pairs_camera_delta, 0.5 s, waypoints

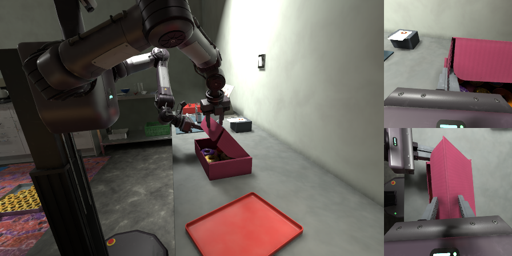R 98 -19 789, 7 75 66, 97 -21 13, 45. L 65 2 934, 93 27 27, 18 31 -93, 2. Base. Camera 431, -6 -95 -31

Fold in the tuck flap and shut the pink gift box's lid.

R: position x=+5 y=+7 z=+3 rotation rx=+3.6 ry=+5.7 rz=-17.8 grip=-15 | L: position x=+0 y=+0 z=+0 rotation rx=-0.6 ry=-0.1 rz=+0.7 grip=-2 | base forward=+0 left=+0 turn_left=+0.0
